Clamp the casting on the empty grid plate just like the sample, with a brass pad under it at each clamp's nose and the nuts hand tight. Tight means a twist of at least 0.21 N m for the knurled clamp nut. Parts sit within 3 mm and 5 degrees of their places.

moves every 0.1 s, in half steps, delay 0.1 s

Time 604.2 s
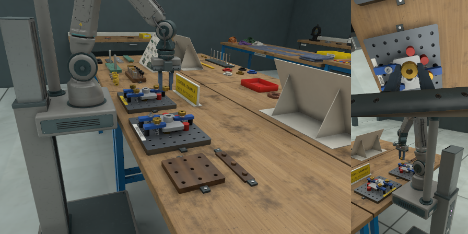C523 R491578498500600501594500533030e426461512

R444570426499448498500
R462550450498466501500
R481528474498482501500
R492510491
R499502498500498500500
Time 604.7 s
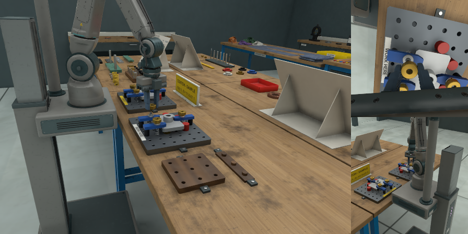C523 R480591483500600500578500563030e431462508

hold
hold
R497504502
R495510503
R495512503499500498500
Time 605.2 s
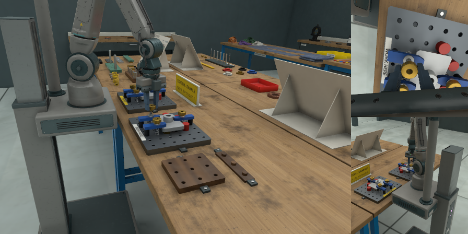C523 R479592484500600500577500563030e432463508

R497512502
R498508501
R500506500
R500508500
R500512500
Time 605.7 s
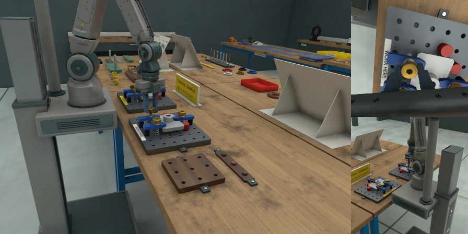C523 R479594484501600500577500563030e433463508

R501510502
R501508502500506500500
R500504500500534500500e511502512
R500504500500566500500
R500504500500592500500
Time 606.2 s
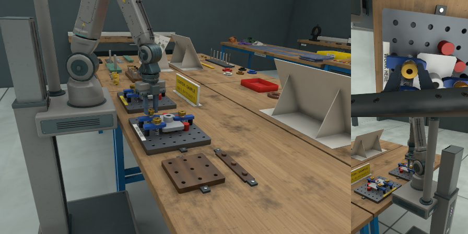C523 R479596484500600500587500550030e436464509

R500504500503608501500
R501504502503614501500
R501504502501614502500
R501504502501614502500e516506528
R501504502501614502500
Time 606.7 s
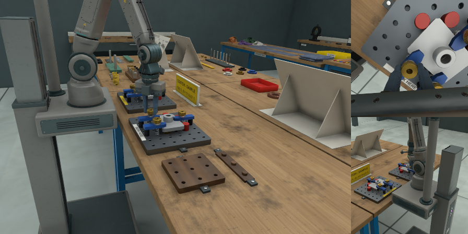C523 R478596484500600500590500457030e438464513

R501504502501614502500
R501504502503614501500e519510533
R501504502503614501500
R501504502503614501500
R501504502503614501500e526516541
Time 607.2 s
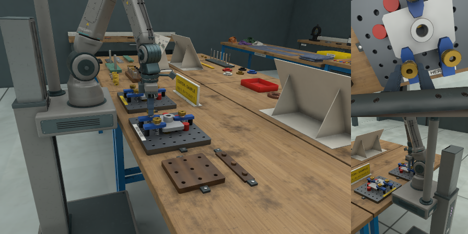C523 R478596484500600500510499400030e441466522

R501504502503614501500
R501504502503614501500
R500504500503612501500e532528551
R500504500503602501500
R500504500500586500500
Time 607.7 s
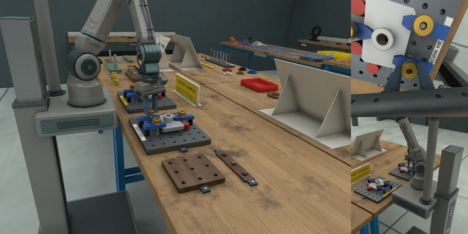C523 R478596484500600500421500439030e447471534

R502504499500554500500
hold
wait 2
R502500499
hold
hold
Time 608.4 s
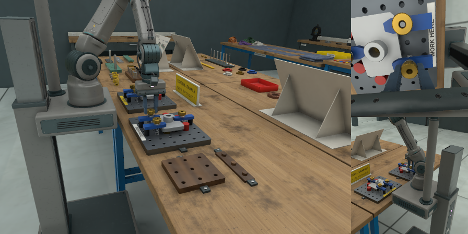C523 R478596484500600500406500467030e450474540

hold
R500500500
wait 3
R500502500500466500512
R500504500500430500500
R500504500500406500500
R500500500500396500500e479478452
R500500500499390498500
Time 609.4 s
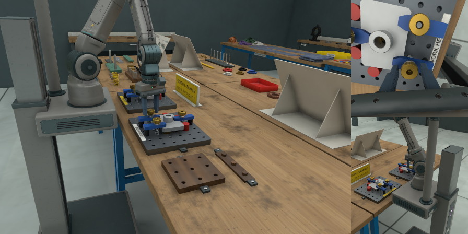C523 R479596484500600500435500424042e446470530

R500500500499390498500
R500498500500390500500
R500498500500388500500e483490466
R502500499499388498500
R500500500499390498500
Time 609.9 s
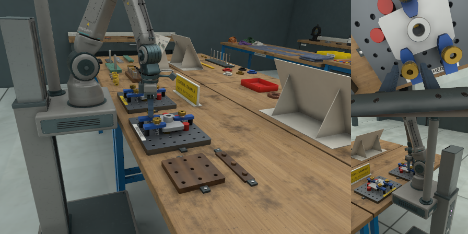C523 R479596484500600500520500402042e442466521

R500498500498390501500
R499498498498390501500
R500500500500390500500
R500500500499390498500
R500500500499400498500
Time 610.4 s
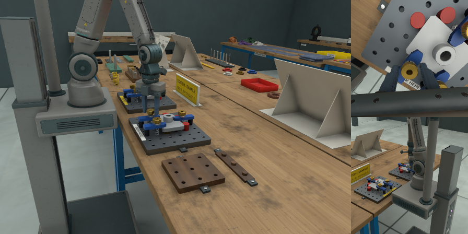C523 R479596484500600500594500465042e438464513

R500500500500422500460
R500500500500484500460e504500502
R500500500500550500469
R500500500500592500500
R500500500500610500500
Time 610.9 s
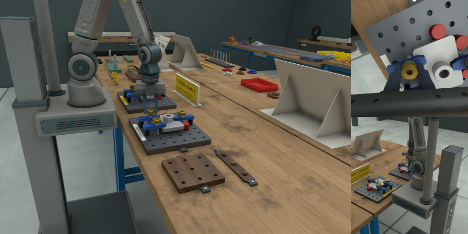C523 R479596484500600500600500501031e438464512

R500500500500614500500
R500500500503614501500e514508529
R500500500503614501500
R500502500501614502500
R500502500501614502500
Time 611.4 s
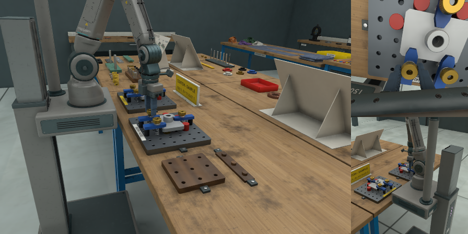C523 R479596484501600500553500415031e440465518

R498502501501614502500e520514539
R498502501503614501500
R498502501503614501500e525520548
R498502501503614501500
R498502501503614501500
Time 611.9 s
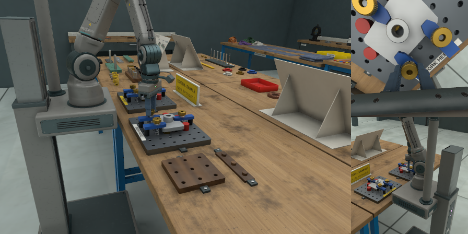C523 R479596484500600500453500412031e445469529

R498502501503614501500e532532556
R499502503501614502500
R499502503501614502500
R501502502503614501500
R501502502501614502500e536548555
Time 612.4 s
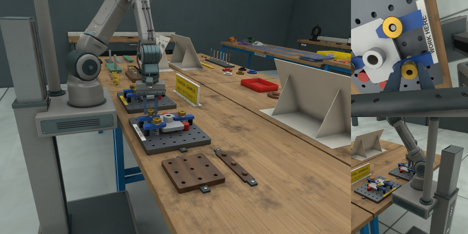C523 R479596484500600500400500496031e452477543

R501502502500614500500
R501502502500614500500e532556548
R501502502501614502500
R500502500501614502500
R500502500503614501500e530554536
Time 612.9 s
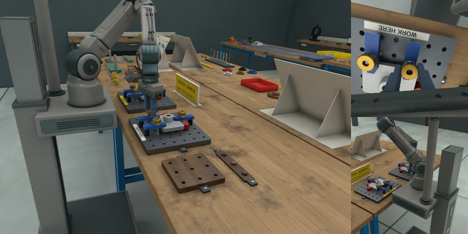C523 R478596484500600500446501584031e460490557

R500502500503614501500
R502502499501614502500
R502502499501614502500
R502502499502614499500e524552521
R502502499502604499500
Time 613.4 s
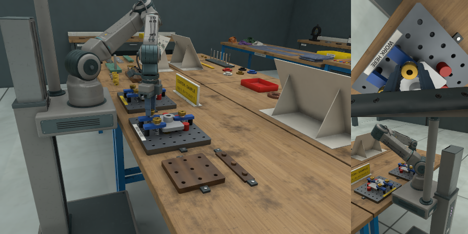C523 R478596484500600500545500589031e466503565

R502502499500586500500
R502502499500552500500
hold
hold
hold
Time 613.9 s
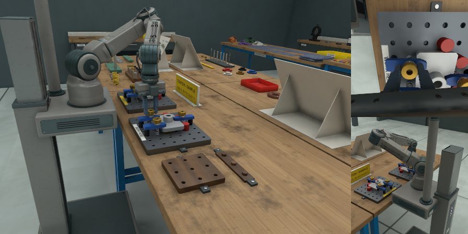C523 R478596484500600499589500546031e469511568

R500500500500500500500
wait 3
R502502499500464500511
R502502499500428500500
R499502498500402500500e488460479
R498500501500392500500
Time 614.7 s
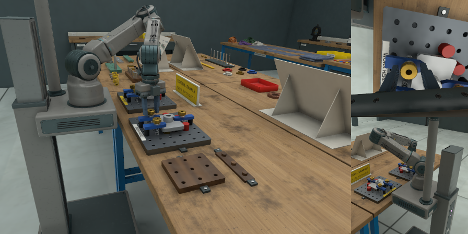C523 R479597484500600500575500566042e468508567

R500500500500388500500
R500500500500386500500e478452473
R500500500499386498500
R498500501499386498500
R500498500500386500500e476450466
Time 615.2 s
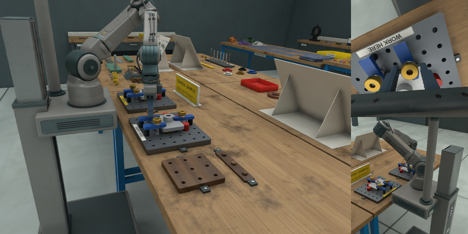C523 R479597484500600500483500599042e463495560

R500498500500386500500
R500500500499386498500
R499500498499386498500e471452454
R499500498498386501500
R501500502498386501500
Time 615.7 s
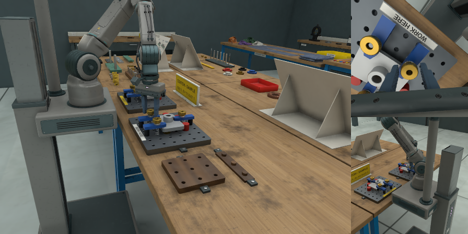C523 R478597484501600500406501535042e456482548

R501498502500386500500
R499498498500386500500e470462443
R500500500499386498500
R500500500499386498500e475472448
R500498500500386500500
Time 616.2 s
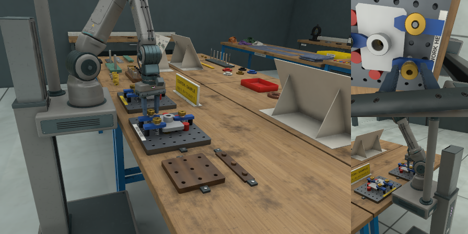C523 R479597484500600500423500436042e448471534

R500500500500386500500
R500500500500386500500
R499500498499386498500
R500500500499386498500e485490470
R500500500498386501500
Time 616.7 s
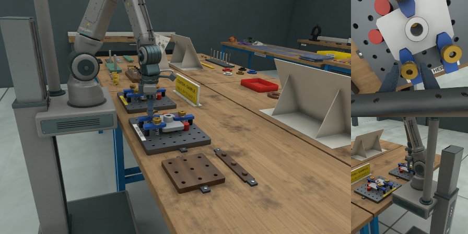C523 R479597484500600500517500401042e442466521

R500498500498386501500
R500498500499388498500
R500500500499388498500
R500500500500388500500
R500500500500398500500
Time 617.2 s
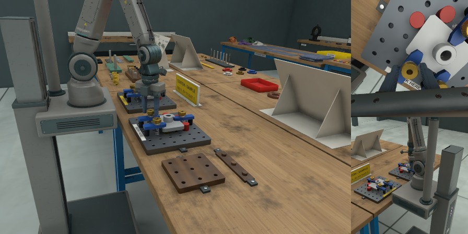C523 R478597484501600500593499464042e439464513

R500500500500420500460
R500500500500482500460
R500500500500550500470e504502516
R500500500500592500500
R500500500500608500500
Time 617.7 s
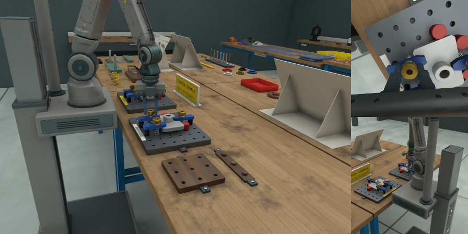C523 R479597484500600500600500501030e438464511

R500500500500614500500
R500500500501614502500
R501500502503614501500e516508532
R501500502503614501500
R501500502501614502500
